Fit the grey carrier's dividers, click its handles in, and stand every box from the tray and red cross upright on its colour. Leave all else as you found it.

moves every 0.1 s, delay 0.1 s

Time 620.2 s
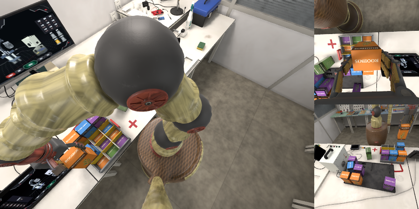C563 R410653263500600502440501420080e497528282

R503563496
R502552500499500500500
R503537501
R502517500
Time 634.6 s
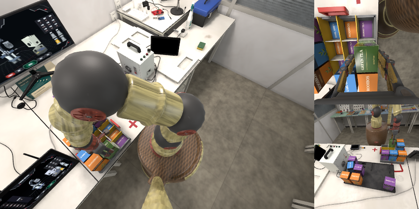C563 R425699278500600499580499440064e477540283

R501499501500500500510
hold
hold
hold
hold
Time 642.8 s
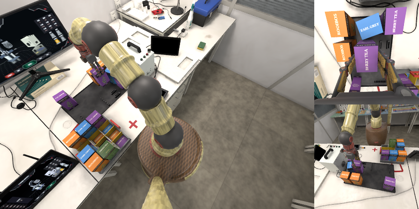C563 R390678413499600500579501439064e457566346

R505437487
R510446475
R518463457
R523479443
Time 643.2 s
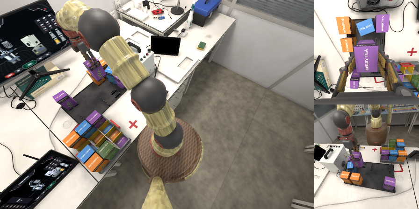C563 R392655407499600500580501439064e463554338

R527492435
R526495434
R526497435
R526498436
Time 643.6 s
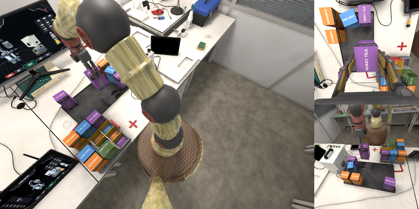C563 R404652379499600501579501439064e477537317

R527498436
R527499435
R527498435
R527498436
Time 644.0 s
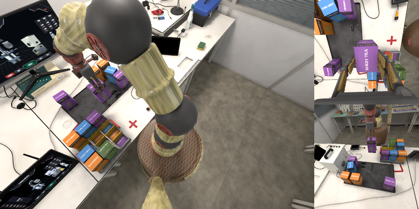C563 R414652353499600501580501439064e491530302

R527498436
R527499436
R527499436
R528499436498499500500
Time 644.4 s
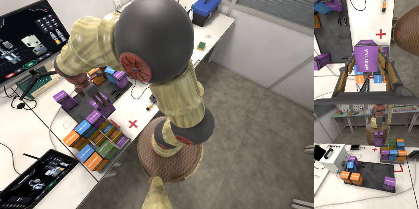C563 R425652327500600502579501439064e506527289

R528500436
R527503437
R524514443
R520527453
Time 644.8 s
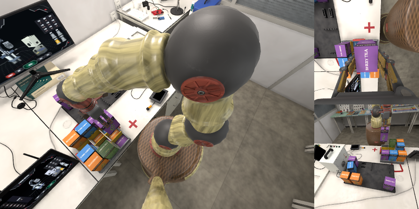C563 R435654303499600502580502440064e520527284

R512545473
R504555490
R501551499
R500536501
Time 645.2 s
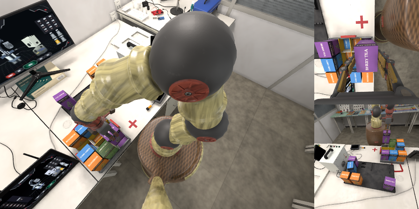C563 R438674295500600500580500440064e510529286

R502517501
R503505500
hold
hold
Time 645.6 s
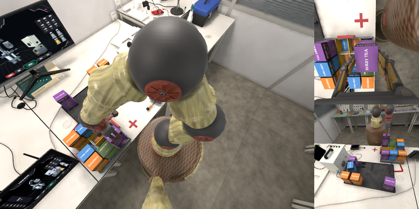C563 R439679295499600500580500440064e506531287

hold
hold
R501499501
R502499502
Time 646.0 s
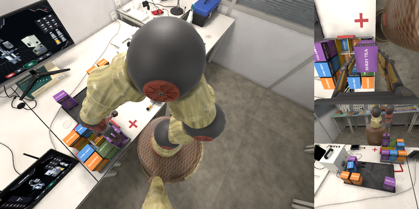C563 R438679295500600500580500440064e506531287

hold
R501498501
hold
hold
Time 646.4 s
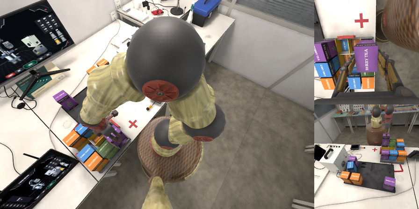C563 R438680296500600500580500440064e506531287

R502505500
R503510500
R503510500
R502506500
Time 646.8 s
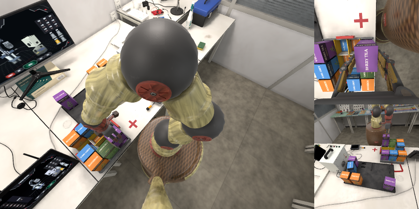C563 R439683296500600500580500440064e503531287

R502505500
R502507500
R499509500
R498510500
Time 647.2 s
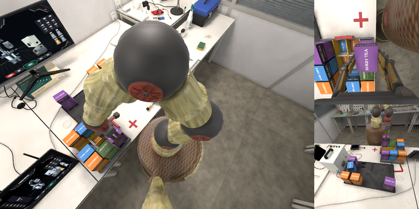C563 R439686296500600500580500440064e501532288

R498510500
R501511500
R503516500
R503521500
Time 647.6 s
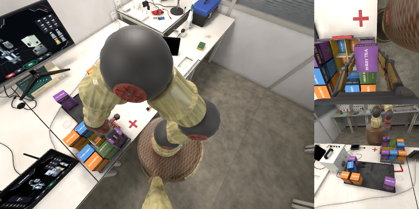C563 R438691295500600500580500440064e495534288

R503520501
R502515501
R502507500
R502503500
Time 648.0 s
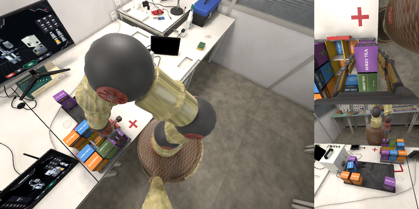C563 R439699296500600500580500440064e488538289

hold
hold
R501498500
hold
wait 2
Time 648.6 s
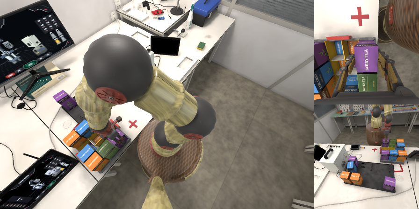C563 R438699296500600500580500440064e487538289

R502499500500500500511
hold
hold
hold
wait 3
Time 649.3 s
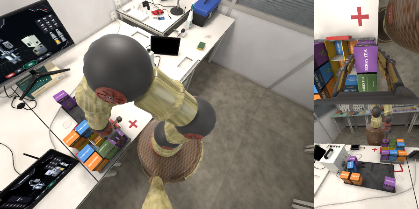C563 R438699295500600500580500440070e487538289

hold
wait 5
R502498500
hold
hold
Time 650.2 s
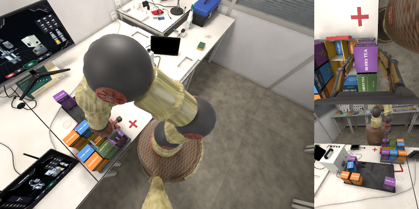C563 R439699295500600500580500440075e488538289

hold
R501483500500500500516
R501467503
R500458519
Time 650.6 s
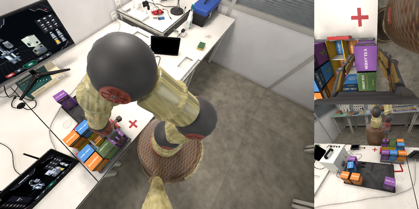C563 R439695295500600500580500440075e490537289

R498461539500503500500
R495471557500515500500
R493483566500528499500
R494491570500533499500
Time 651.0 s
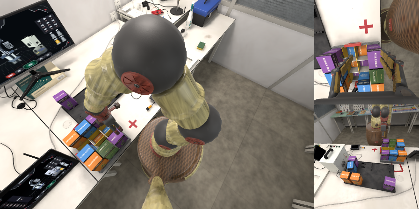C563 R436682312499600499572500430091e499532290

R494493571501532499500
R495494572502530499500
R495494572502527500500
R495494573502526500500
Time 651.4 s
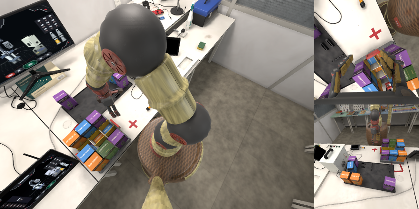C563 R434680340500600498535498406091e493533300

R495494573502526500500
R494495573502526499500
R494495572502526499500
R494495572502527500500
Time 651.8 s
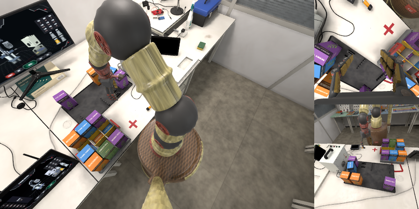C563 R430678372500600499495499400091e484539317

R495495571502529500500
R495495568501535500500
R495497565501537500500
R494500564502528500500
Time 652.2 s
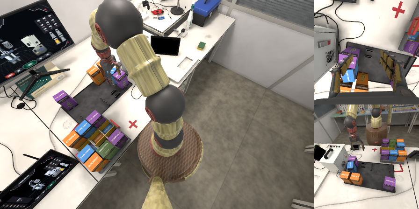C563 R428676396500600498457499410091e481544329

R495504562502515500500
R497514546
R498522527
R500517510
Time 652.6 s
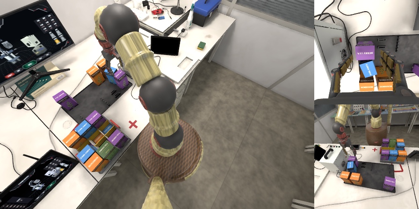C563 R426682418500600499440499420091e475556345

hold
hold
R500498498
hold
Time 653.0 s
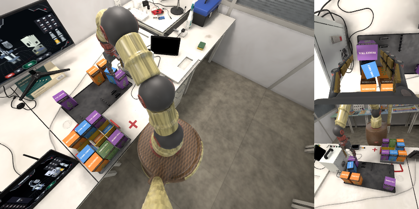C563 R425684419500600500440500420091e475557346

hold
R499499499
R499499498500501500500
hold
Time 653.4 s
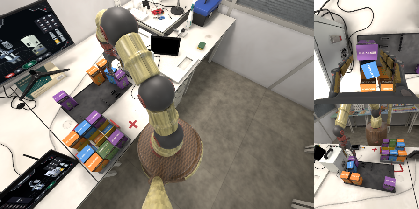C563 R425684419500600500440500420091e474557346

R500498498500500500500
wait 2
R500509498
R500521498
R501529498
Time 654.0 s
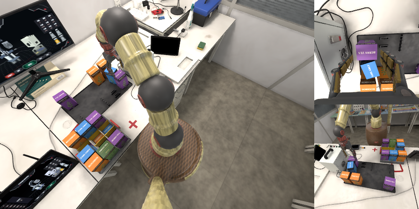C563 R425685419500600500440500420091e474557347

R501528499
R501525498
R501520498
R501511498
